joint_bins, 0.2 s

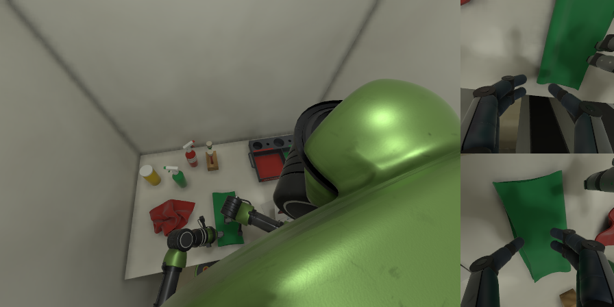R joints -25 -35 117 -11 -105 -28, 208 -163 885, 14 21 -97, 59 76 26, 41, tips 0 -29 145, 12 28 146, -12 28 147. L joints -46 -22 109 45 -71 105, 205 -33 901, -5 -10 -99, -36 -92 12, 34, tips 0 26 146, 12 -25 147, -12 -25 147. Torso joints 789. Base. Head -38 57. Camera 85 -44 1781, 42 -33 -84, -62 -78 0

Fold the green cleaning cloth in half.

95 129 126 114 130 102 83 128 128 128 128 128 128 128 128 128 134 128 127 129 127 124 69 128 128 128 128 128 128 128 128 128 128 128 128 128 128 128
